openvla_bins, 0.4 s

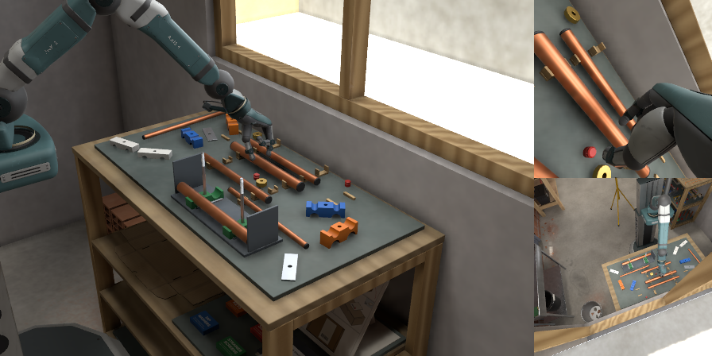R -18 -66 1756, 11 96 25, 80 -23 56, 24, tips 15 20 124, 15 74 125, 6 43 74. Base. Camera 853, -1 -88 -47

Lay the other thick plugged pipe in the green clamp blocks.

136 124 145 135 132 123 64 128 128 128 128 128 128 128 128 128 128 128 128
